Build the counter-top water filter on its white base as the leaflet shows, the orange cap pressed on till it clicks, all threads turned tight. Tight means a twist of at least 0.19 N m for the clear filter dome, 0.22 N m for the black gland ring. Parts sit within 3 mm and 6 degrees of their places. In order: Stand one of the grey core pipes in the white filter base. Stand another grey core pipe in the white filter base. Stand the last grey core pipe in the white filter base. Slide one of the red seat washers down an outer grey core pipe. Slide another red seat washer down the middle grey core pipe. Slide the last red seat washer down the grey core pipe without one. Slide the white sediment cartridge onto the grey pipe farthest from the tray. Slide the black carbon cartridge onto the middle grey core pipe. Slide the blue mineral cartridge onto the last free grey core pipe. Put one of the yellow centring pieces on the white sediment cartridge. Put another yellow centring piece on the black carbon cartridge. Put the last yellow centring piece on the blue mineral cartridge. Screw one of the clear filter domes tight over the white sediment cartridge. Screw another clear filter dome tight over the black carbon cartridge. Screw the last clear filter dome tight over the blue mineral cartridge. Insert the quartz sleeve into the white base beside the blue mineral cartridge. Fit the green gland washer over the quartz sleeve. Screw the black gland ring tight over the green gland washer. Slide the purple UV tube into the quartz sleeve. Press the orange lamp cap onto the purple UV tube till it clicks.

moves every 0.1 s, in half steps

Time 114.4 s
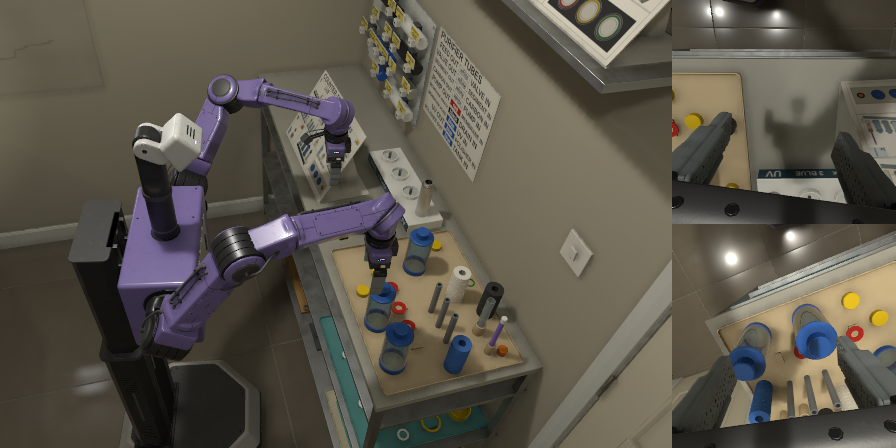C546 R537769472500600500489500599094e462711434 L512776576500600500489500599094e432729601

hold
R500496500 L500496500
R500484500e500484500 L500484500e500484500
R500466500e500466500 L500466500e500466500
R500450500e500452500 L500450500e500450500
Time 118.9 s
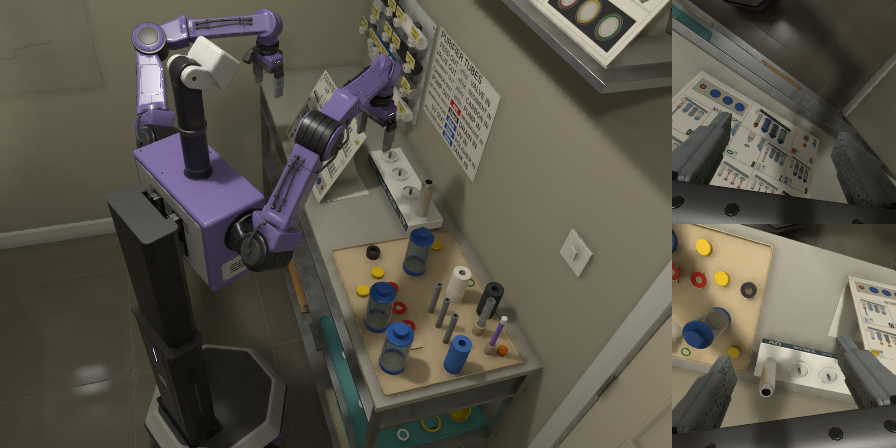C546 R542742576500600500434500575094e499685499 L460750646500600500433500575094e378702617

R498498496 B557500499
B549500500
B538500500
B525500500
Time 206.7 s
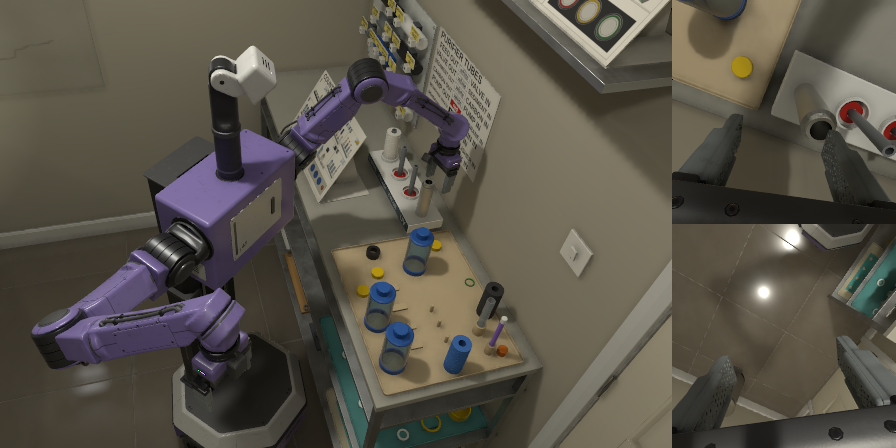C546 R458742379500600500556500583094e385726394 L597787578500600501454499589075e529686558

B500500429
B500500437
B500500447
R502500500 L500500502 B500500459
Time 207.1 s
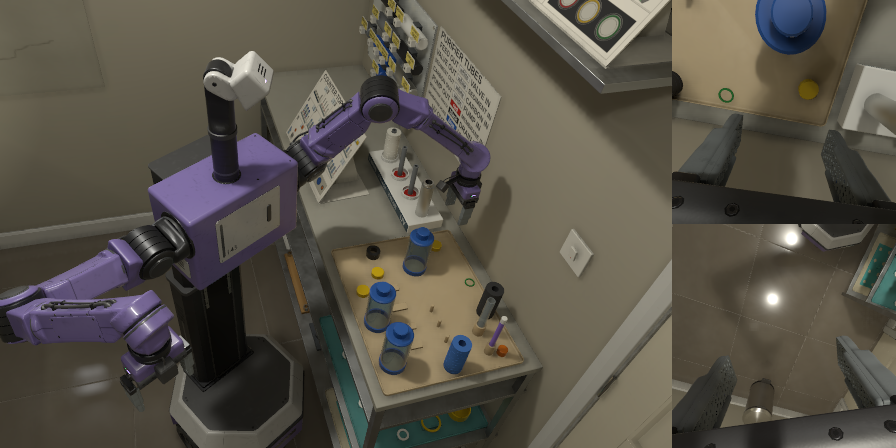C546 R431742378500600500570500571094e362726406 L605787547500600501471499596075e535686540

L500500504 B500500473
R504498502
R506498501 L501500506
hold
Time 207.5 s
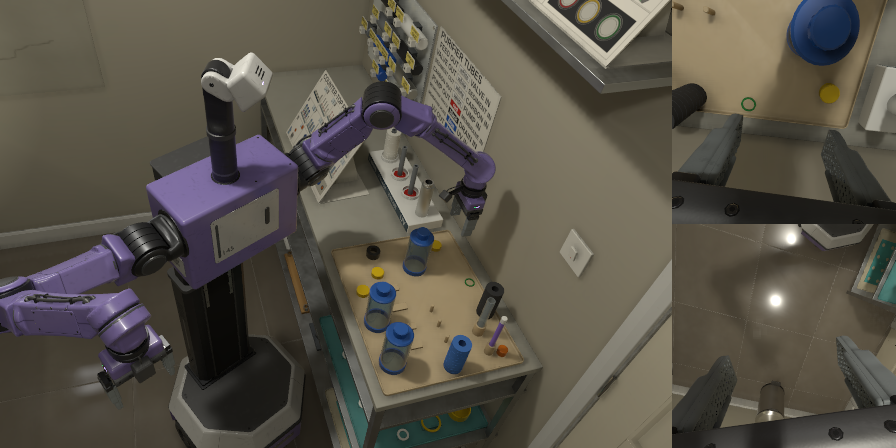C546 R424742378500600500574500567094e357726409 L607786538500600501476499597075e536686535

hold
R498500500 L500500500
hold
hold
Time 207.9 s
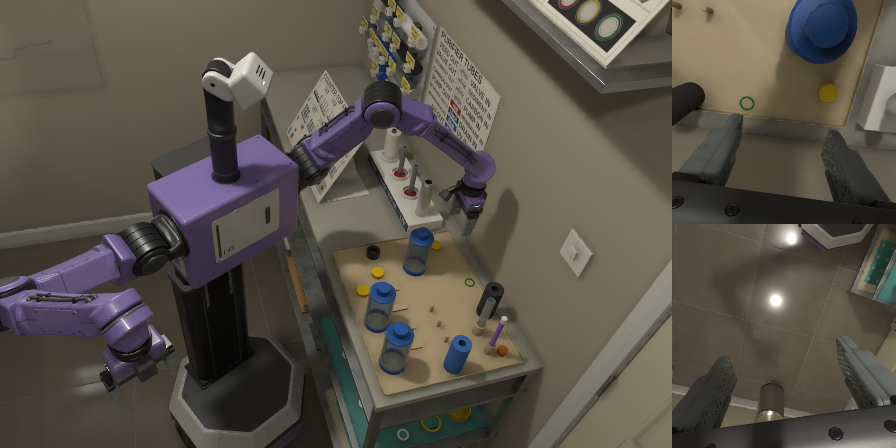C546 R425742378500600500574500568094e357726409 L607787539500600501476499597075e536686535

hold
hold
L510508483
L523514464
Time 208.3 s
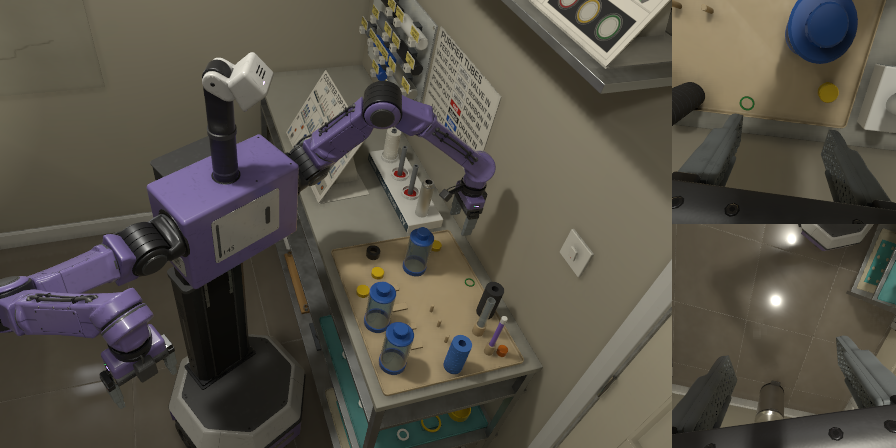C546 R425742378500600500574500568094e357726409 L607787539500600501476499597075e537686535

L536524438500498500500
L548530419500496500496
L559538402
L566542391498496498500
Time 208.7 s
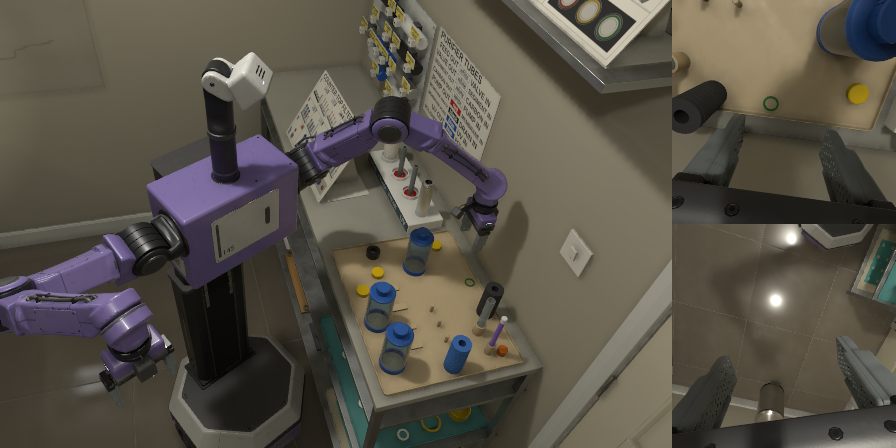C546 R425742378500600500574500568094e357726409 L615792526499600501474499597071e543694528

L567544387
L566546389498496498500
L559544404
L549542421
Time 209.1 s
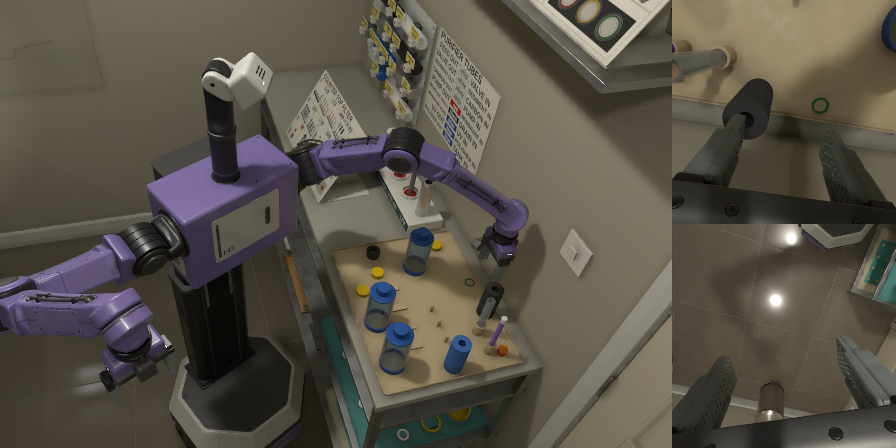C546 R425742378500600500574500568094e357726409 L626799508499600501472499596071e552710520

L533540447
L517536470
L507524487
hold
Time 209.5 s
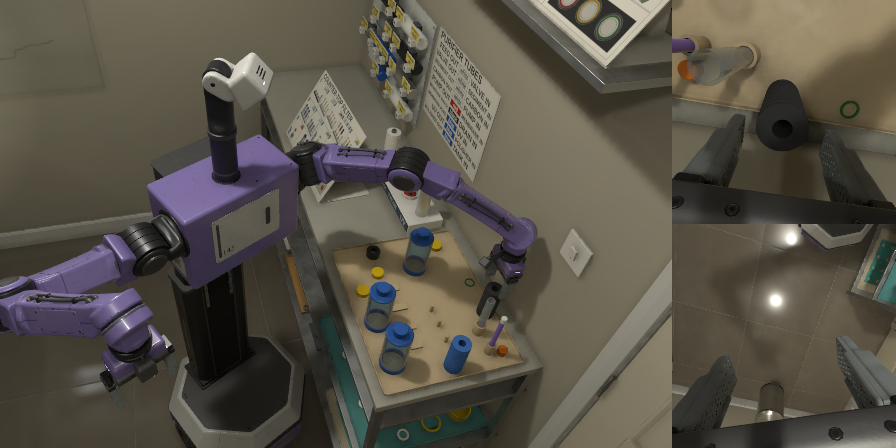C546 R425742378500600500574500568094e357726409 L631807499500600501472499596071e556720518

hold
L500498500500498500500
hold
hold
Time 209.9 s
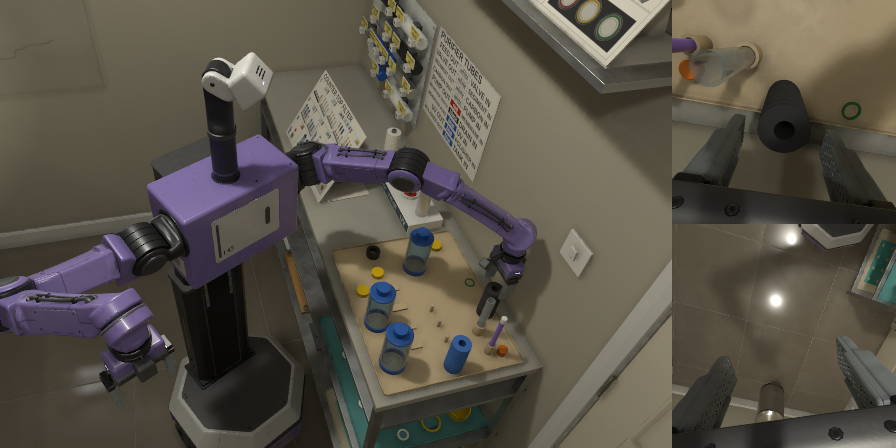C546 R425742378500600500574500568094e357726409 L631807498500600500471500596071e556720518

L500516502
L500532502
L500550502
L502556500
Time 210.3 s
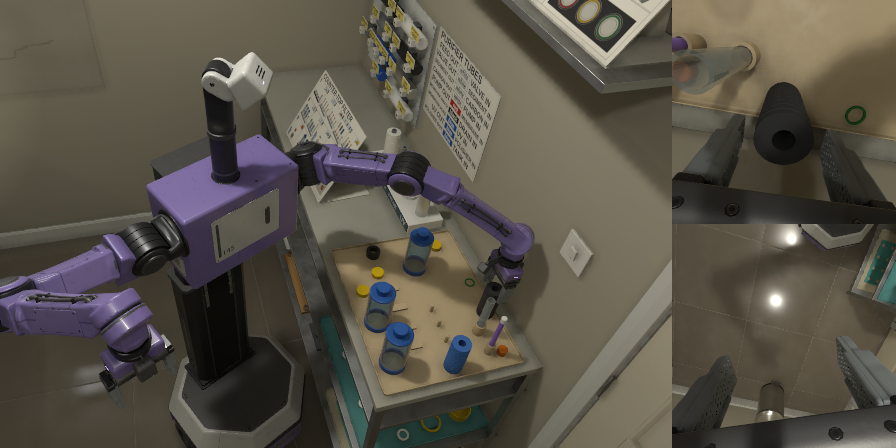C546 R425742378500600500574500568094e357726409 L631813499500600500471500596071e557723517

L500552500
L500540500
L500522500
L500510500
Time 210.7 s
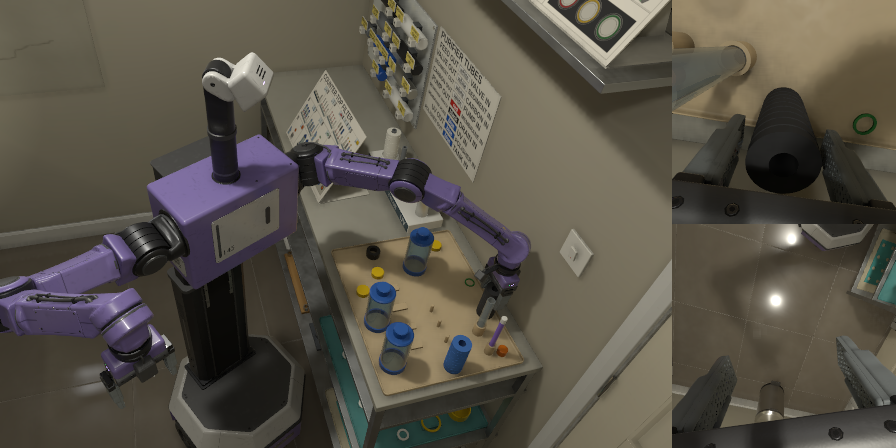C546 R425742378500600500574500568094e357726409 L631820499500600500471499596071e558728517

hold
L500500500500500500460
L500500500500500500460
L500498500500500500460
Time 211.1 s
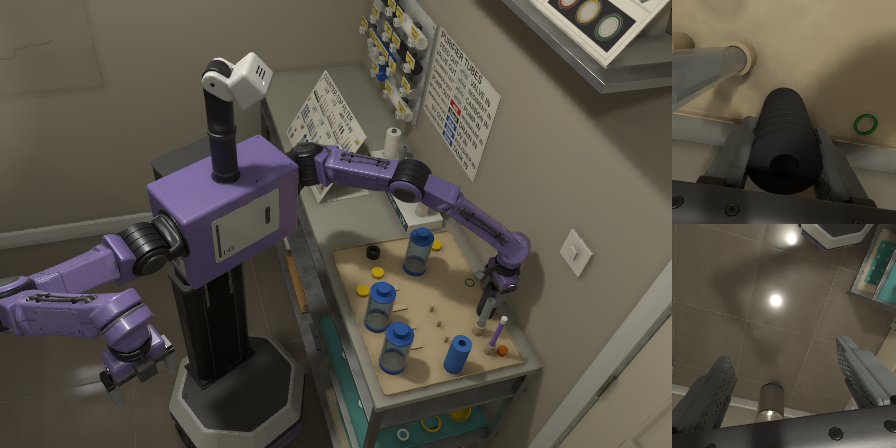C546 R425742378500600500574500568094e357726409 L631820499500600500471499596051e558728517

L500500502500500500490
L500500500500500500490
L500500500500500500490
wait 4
L495476509
L486452521
L472422541
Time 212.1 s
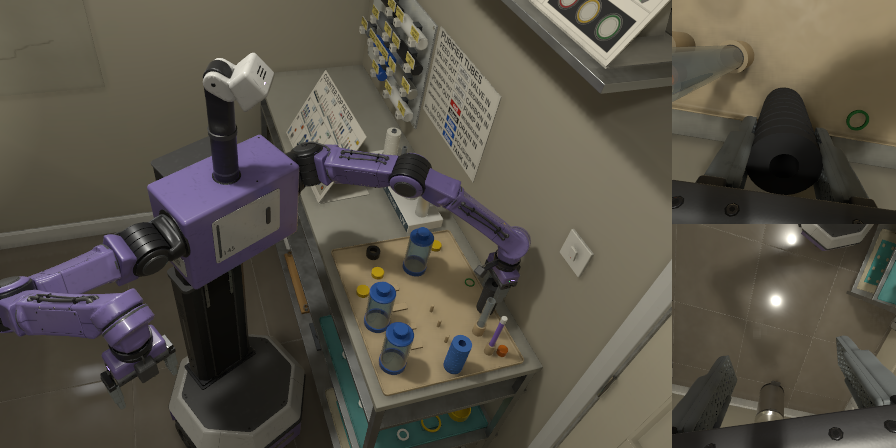C546 R426742378500600500574500568094e357726409 L630815501500600500471500596051e557724517

L456404561e458388518
L443388578
L436380587
L435378591
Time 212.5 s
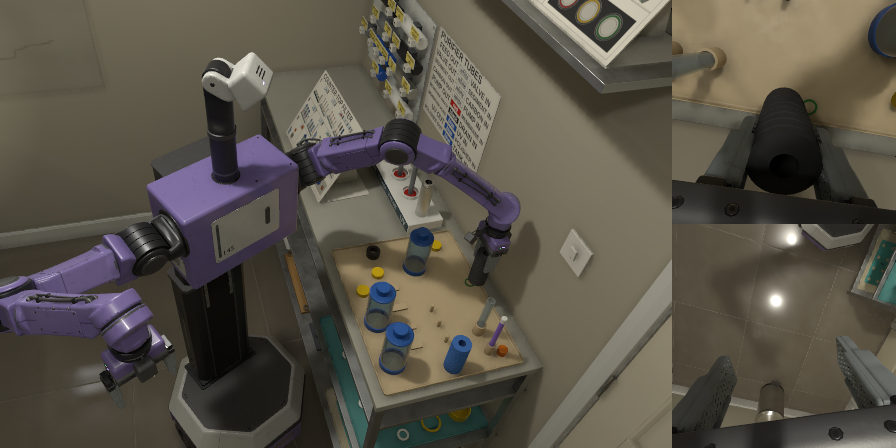C546 R425742378500600500574500568094e357726409 L620795514501600500471500596051e548703522

L435380593
L438386588
L443394580
L452412565
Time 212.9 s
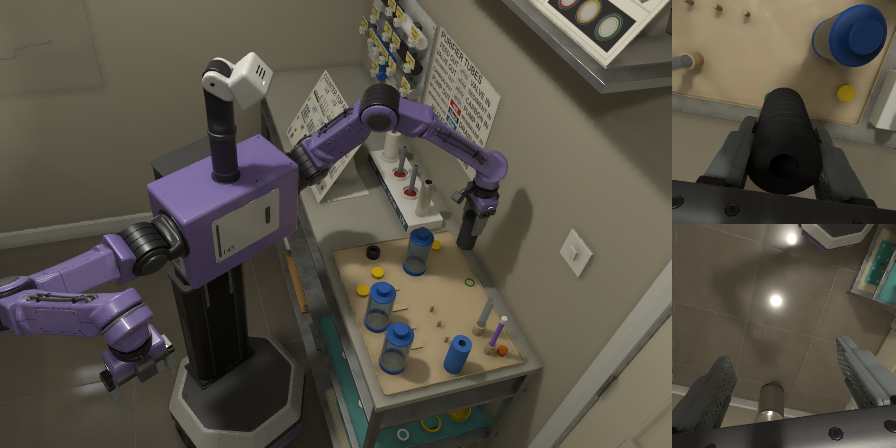C546 R425742378500600500574500568094e357726409 L611777528500600500471500596051e535686532

L465434550
L479462530
hold
hold
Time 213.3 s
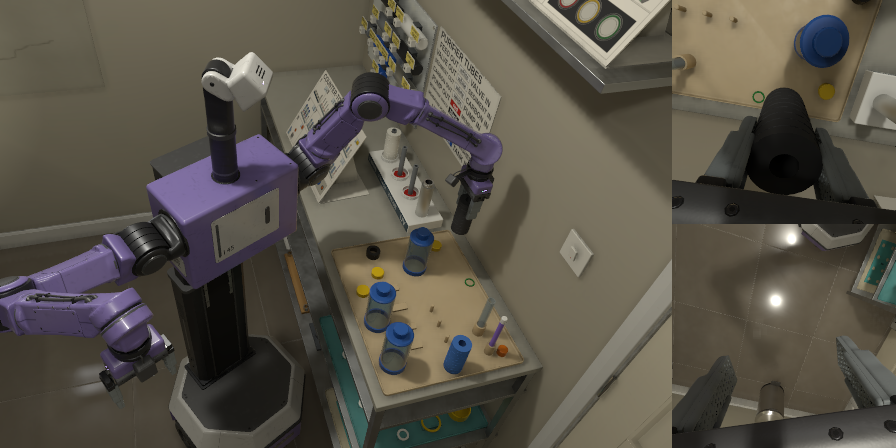C546 R425742378500600500574500568094e357726409 L606769535500600500471500596051e529681535

hold
L500498500
hold
hold
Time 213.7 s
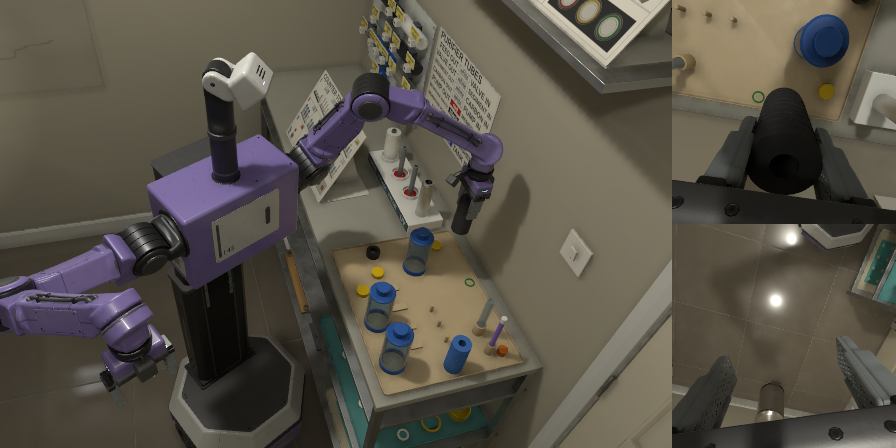C546 R425742378500600500574500568094e357726409 L606769535499600500471500596051e529681535

hold
L500498500
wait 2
B500500504
L498498500 B500500515
B500500532
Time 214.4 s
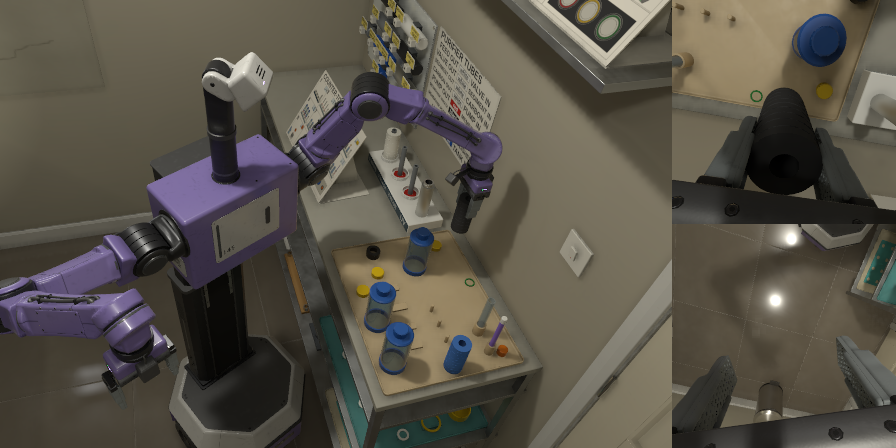C546 R427742378500600500573500569094e359726408 L606768537500600500470499595051e528681537

R504498502 L500500504 B500500548
L502500506 B500500560
L502500508 B500500568
R502500502 B500500572
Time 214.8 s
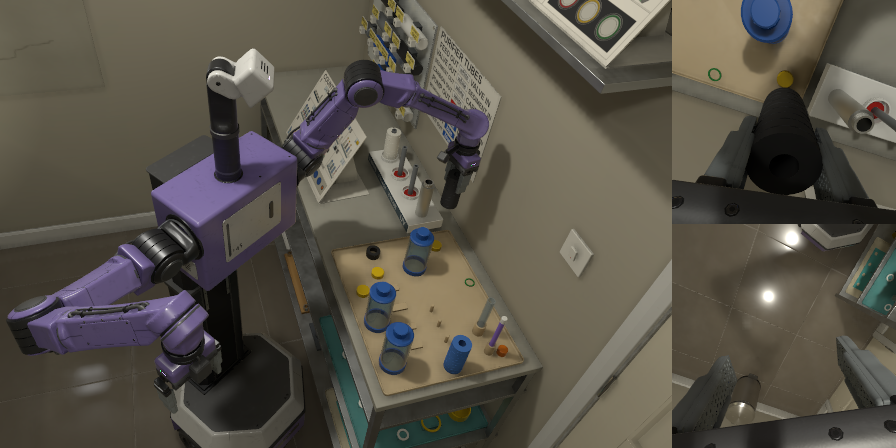C546 R447742378500600500562500578094e378726397 L601768561499600500457499590051e524681552

B500500570
B500500564
B500500555
L499498498 B500500542
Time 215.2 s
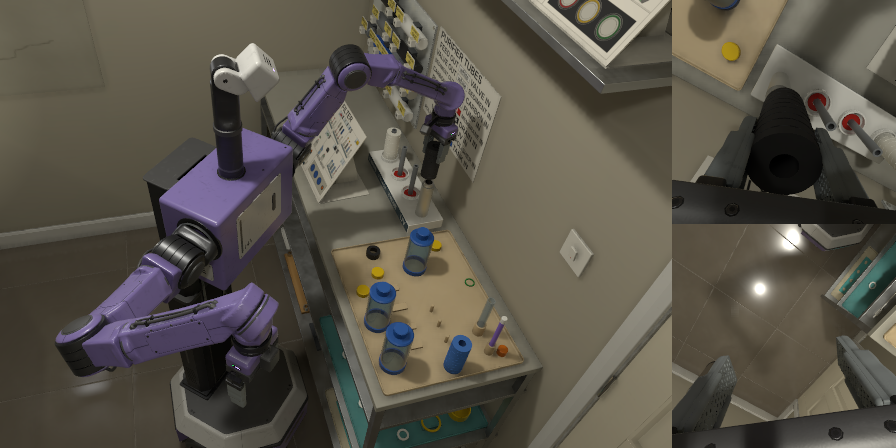C546 R475742383500600500546500589094e403726388 L589768593499600500440500580051e516681568

R496500499 B500500525
L499498496
R495500496 L500496494
hold
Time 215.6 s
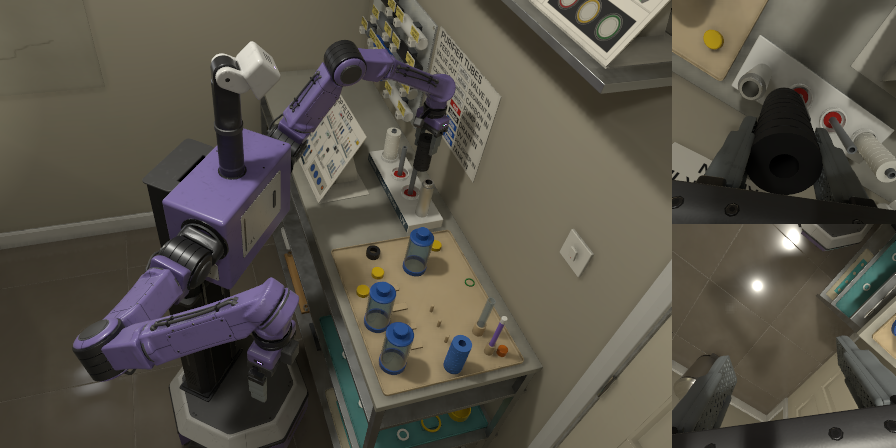C546 R483742386500600500540500592094e408726386 L584769603499600500435500576051e513681571

hold
R500500500 L500500500
hold
hold
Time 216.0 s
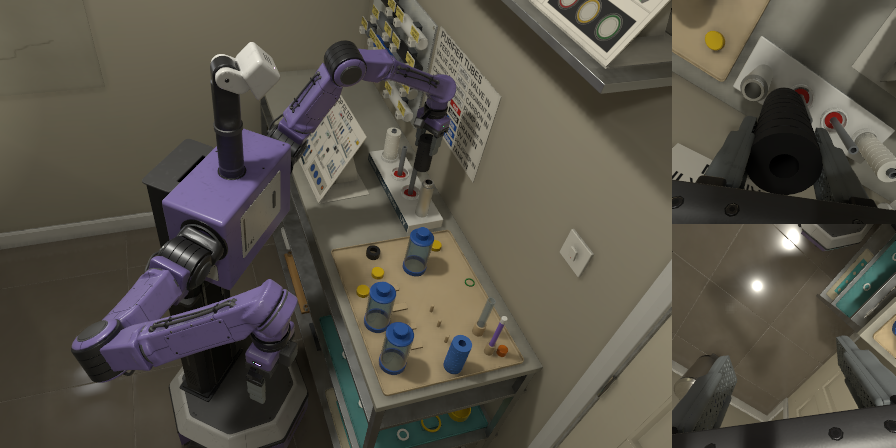C546 R482742386500600500540500592094e408726386 L585768602499600500435500576051e514681571

hold
L497500522
L496502551
L492504588
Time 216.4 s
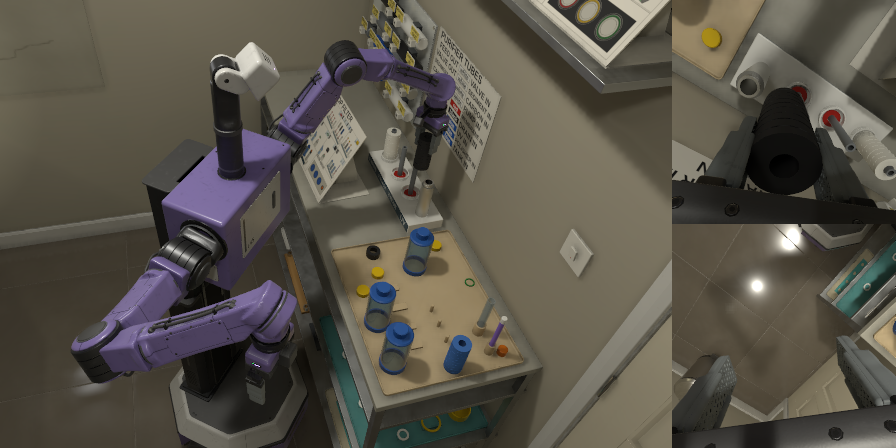C546 R482742385500600500540500592094e408726386 L584769605499600500435499576051e514682573

L492508613
L490510633
L487512641
L488514631
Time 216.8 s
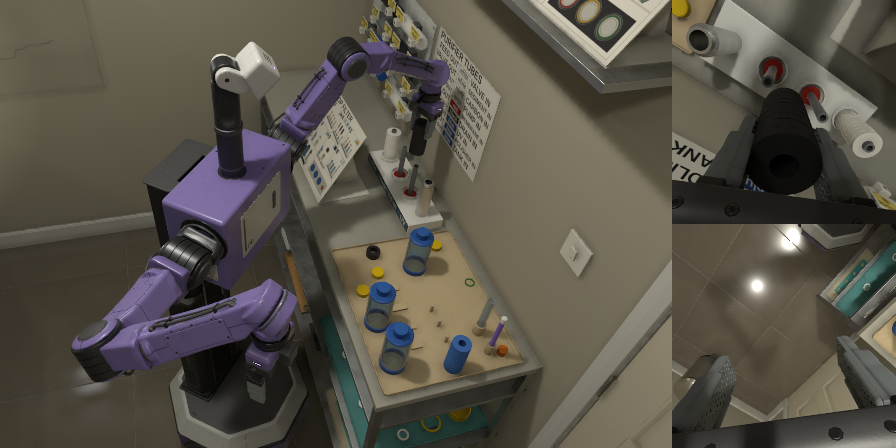C546 R482742386500600500540500592094e408726386 L583770628499600499435500576051e516686586

L489516610
L494522576
L496526543
L498520518
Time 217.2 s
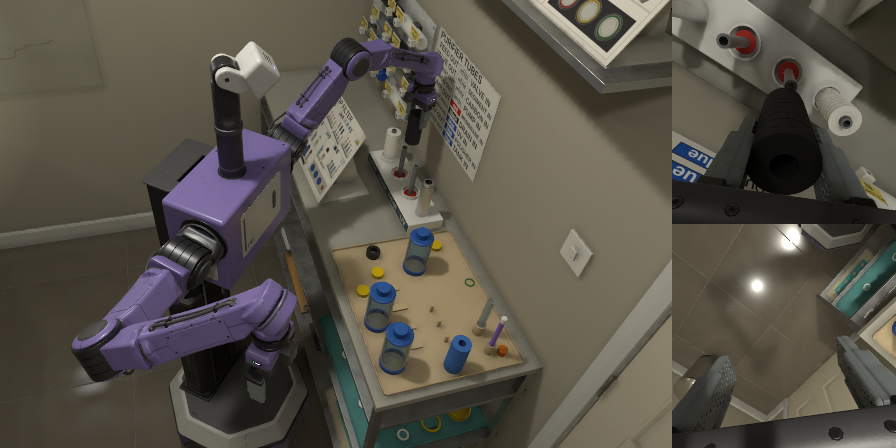C546 R482742386500600500540500592094e408726386 L581775644499600500435500576051e519692595

hold
hold
hold
hold
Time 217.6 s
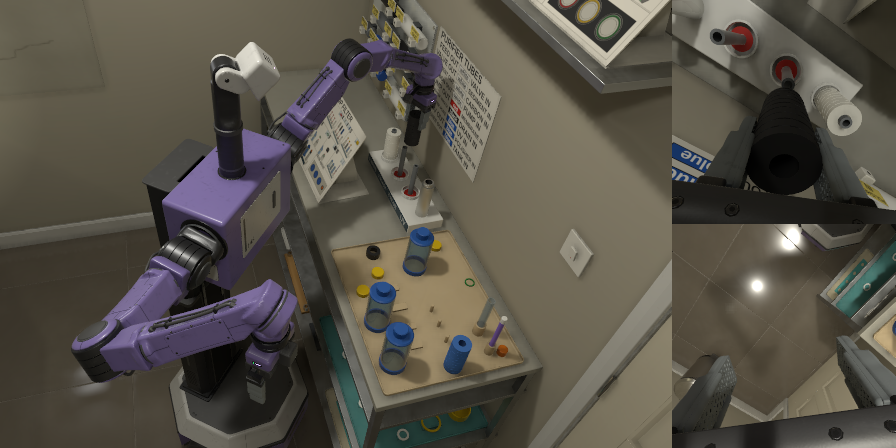C546 R482742386500600500540500592094e408726386 L581776645499600500435499576051e519692596

L489504490e501492484
L478508482e499484470
L470510475e494480466
L471506478
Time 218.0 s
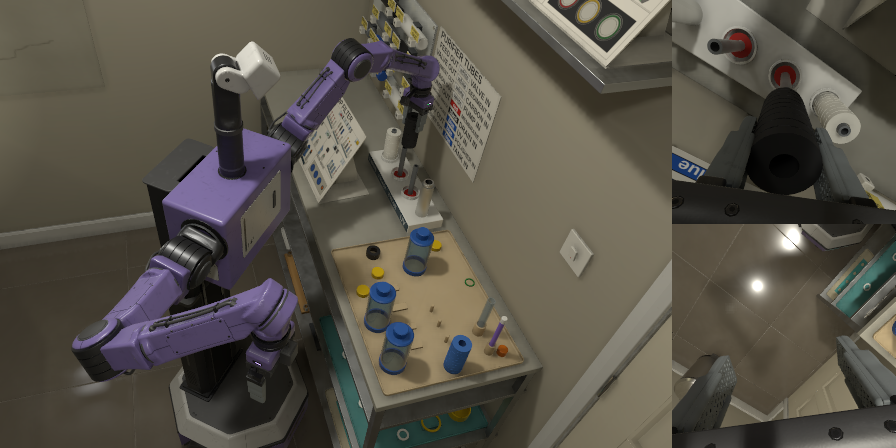C546 R483742386500600500540500592094e408726386 L578777642499600500435499576051e519690592

L480506483
L490506492
L498508499
hold
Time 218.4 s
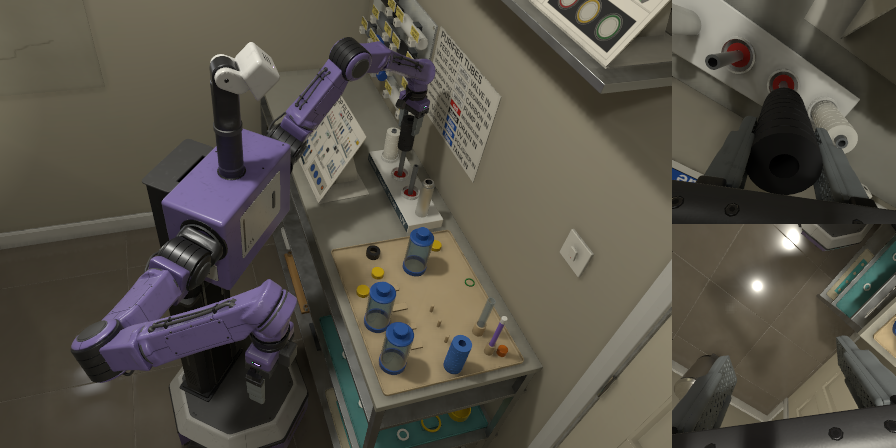C546 R482742386500600500540500592094e408726386 L576779640500600500435500576051e518689590

L500504500
L500504500
hold
hold
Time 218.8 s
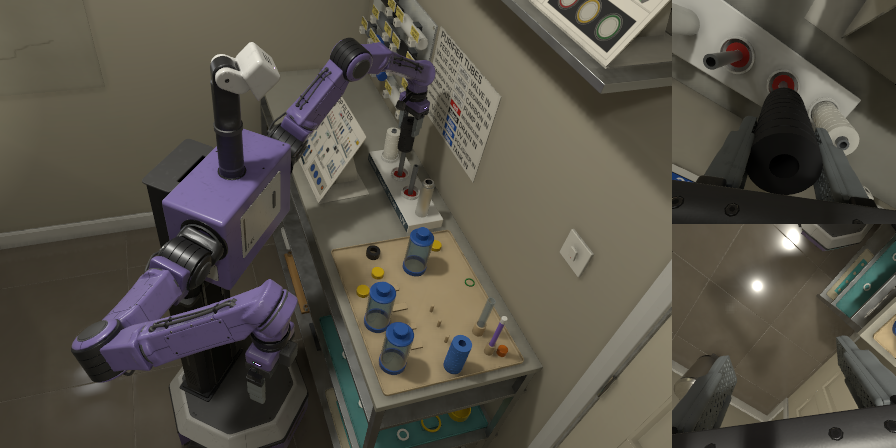C546 R482742386500600500540500592094e408726386 L576780640499600500435500576051e518689591

hold
hold
hold
L499510497
L498522499
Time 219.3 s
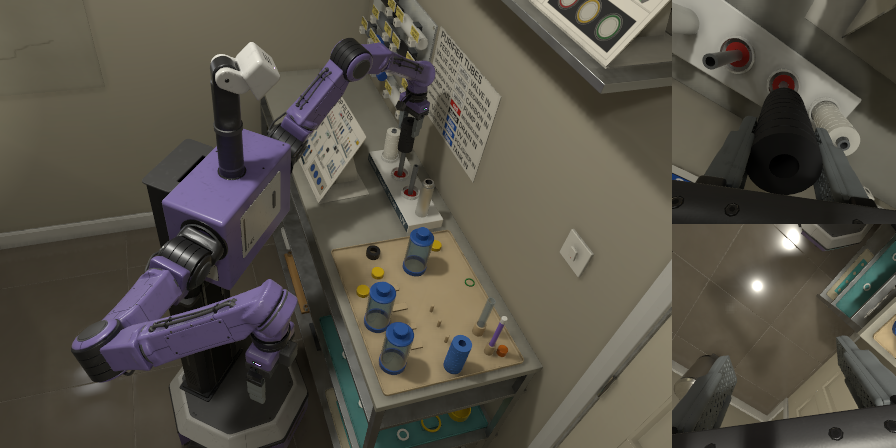C546 R482742386500600500540500592094e408726386 L576781640499600500435500576051e518689591

L498540499
L500552500
L500566500
L500574500
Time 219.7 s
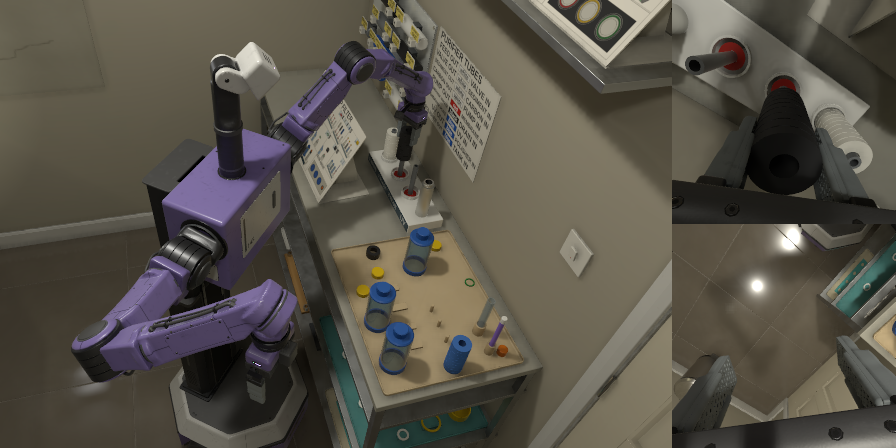C546 R482742386500600500540500592094e408726386 L576791640499600500435499576051e521692592

L500578500
L498576499
L498566499
L498554499
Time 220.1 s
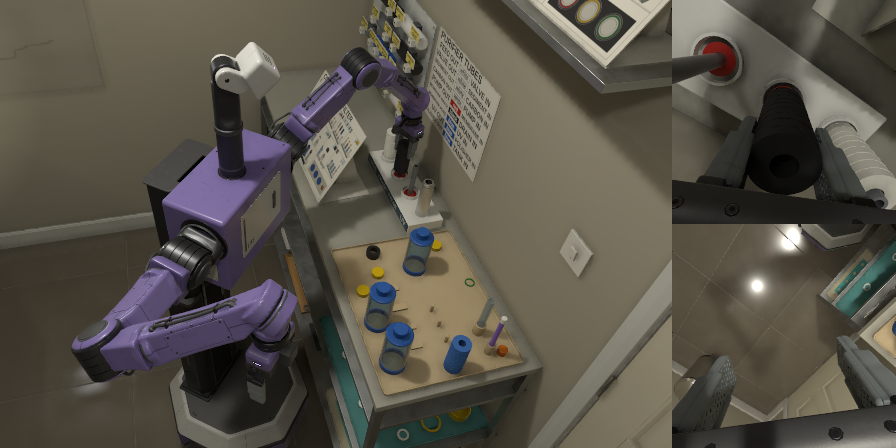C546 R482742386500600500540500592094e408726386 L576805640499600500435499576051e526698596

L501540498
L500530500500500500529
hold
hold
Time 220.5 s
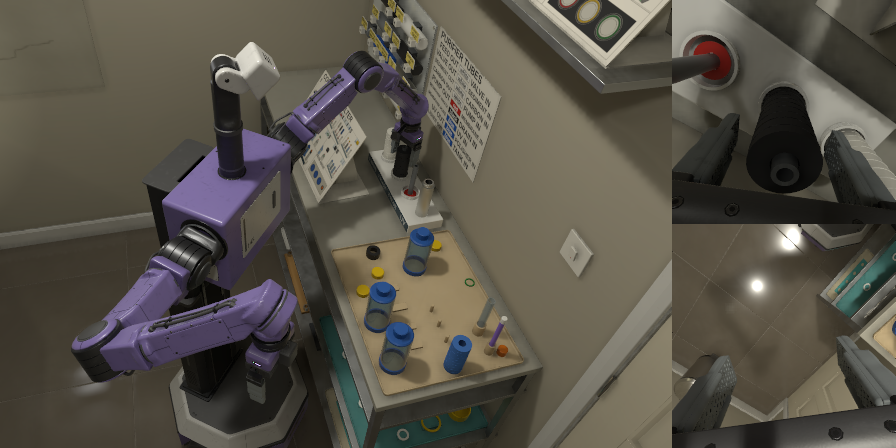C546 R482742386500600500540500592094e408726386 L576810640499600500435499576080e528701597

L498500499
hold
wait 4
L500502500
hold
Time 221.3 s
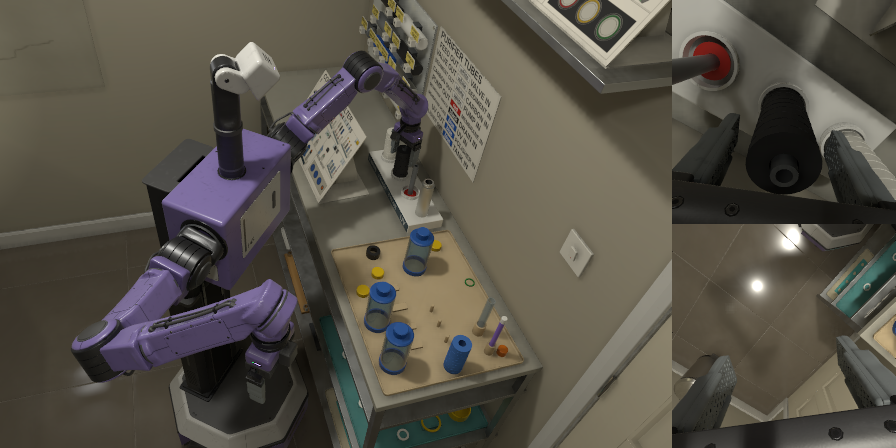C546 R482742386500600500540500592094e408726386 L576810640499600500435500576080e528701597

hold
hold
L500474500
L501448498
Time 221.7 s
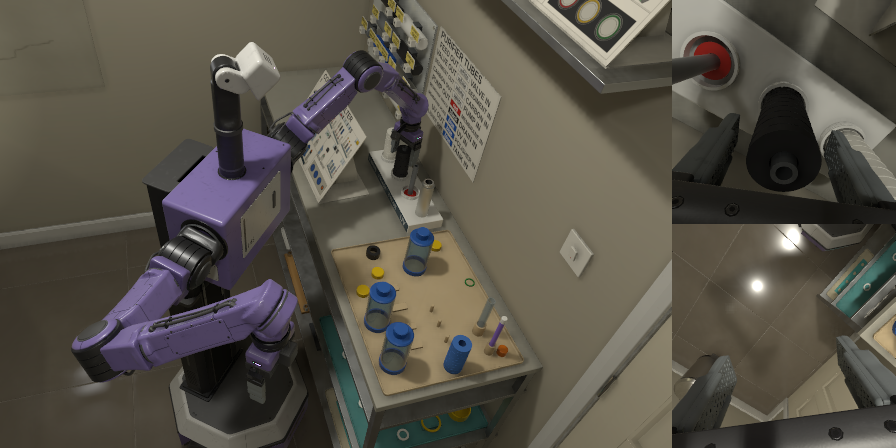C546 R482742386500600500540500592094e408726386 L576808640499600500435499576080e527701597

L501420498
L500408494
L506414477
L514432450500502500500
